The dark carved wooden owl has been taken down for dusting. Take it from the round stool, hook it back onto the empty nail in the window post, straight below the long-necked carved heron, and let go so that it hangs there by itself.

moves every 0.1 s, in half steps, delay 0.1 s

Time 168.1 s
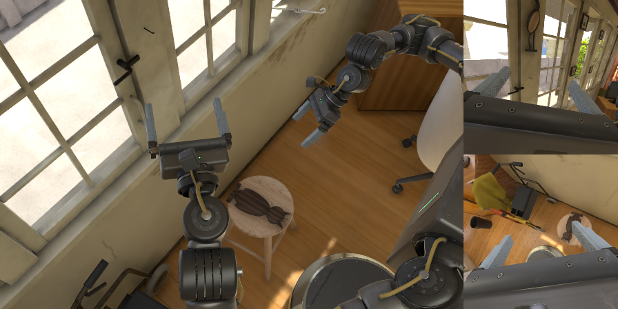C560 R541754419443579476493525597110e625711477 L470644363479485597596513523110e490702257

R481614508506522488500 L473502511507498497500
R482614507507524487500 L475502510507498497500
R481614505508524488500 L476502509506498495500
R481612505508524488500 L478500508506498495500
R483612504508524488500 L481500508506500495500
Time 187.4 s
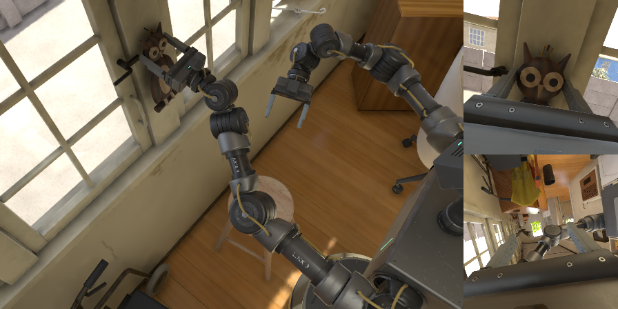C560 R531757432467537413593500464093e617744480 L441691445419477553555500584083e506740351

hold
hold
hold
hold
L511498491
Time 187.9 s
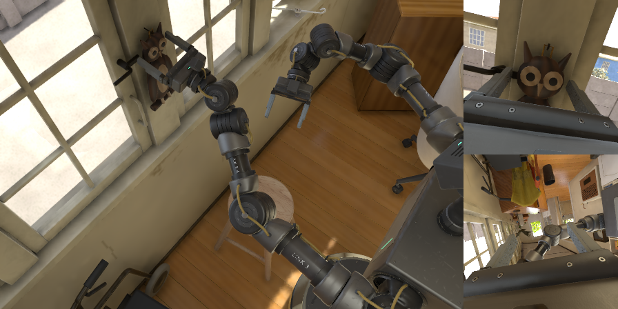C560 R531757432467537413593500464093e617744480 L441691445419477553555500584101e506741351

L529498479
L549498466
L565498456
L571500454
L566498457
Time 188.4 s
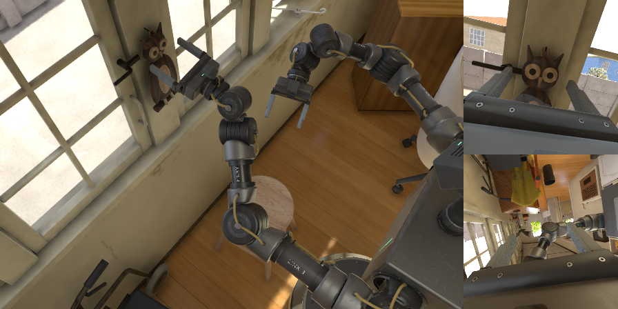C560 R531757432467537413593500464093e617744480 L451691438419477553555500583101e501745345

L555500463e477494468
L543500471
L528500480
L514498492
hold
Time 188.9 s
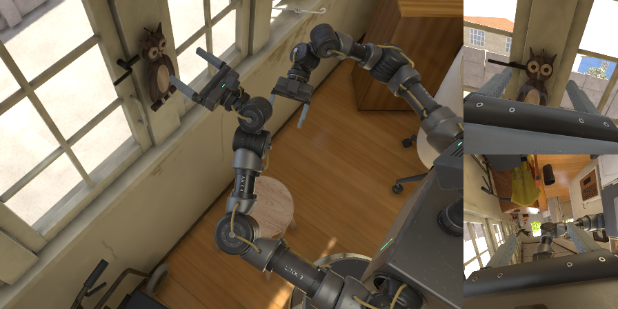C560 R531757432467537413593500464093e617744480 L462691430419477553555499583101e496745338

hold
hold
hold
hold
hold
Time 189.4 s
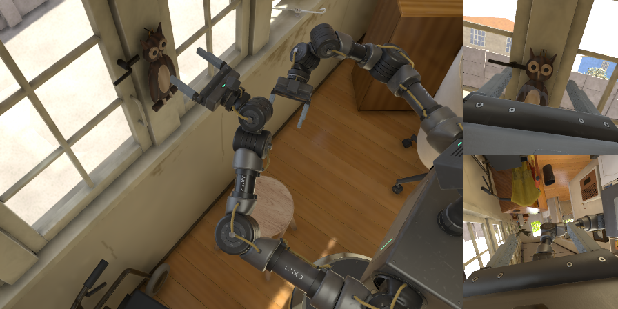C560 R531757432467537413593500464093e617744480 L462691430419477553555500584101e496745338

hold
hold
hold
hold
hold
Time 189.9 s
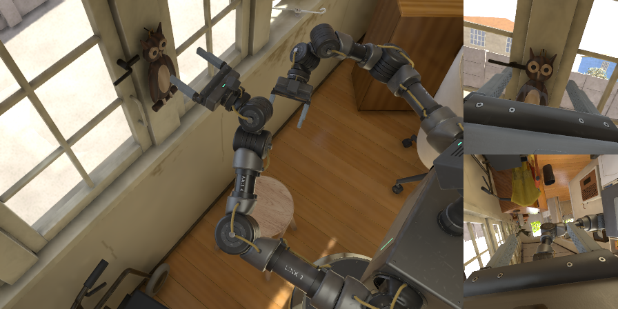C560 R531757432467537413593500464093e617744480 L462691430419477553555500584101e496745338

hold
hold
hold
hold
hold
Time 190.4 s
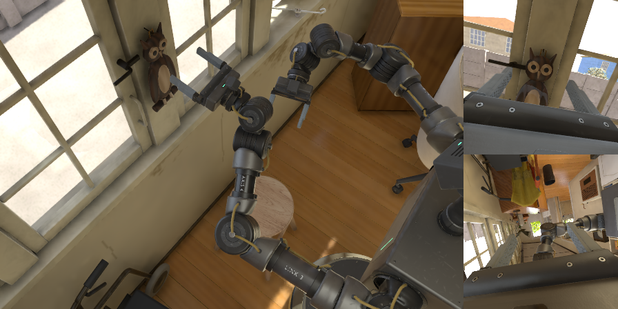C560 R531757432467537413593500464093e617744480 L462691430419477553555500584101e496745338

done
